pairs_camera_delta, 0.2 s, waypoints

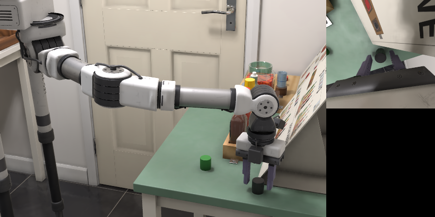R 242 186 1234, 3 91 42, 87 18 -45, 50. Base. Camera 712, -3 -91 -41

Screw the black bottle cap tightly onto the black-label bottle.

position x=+0 y=+3 z=+1 rotation rx=-0.5 ry=+0.0 rz=+0.0 grip=-40
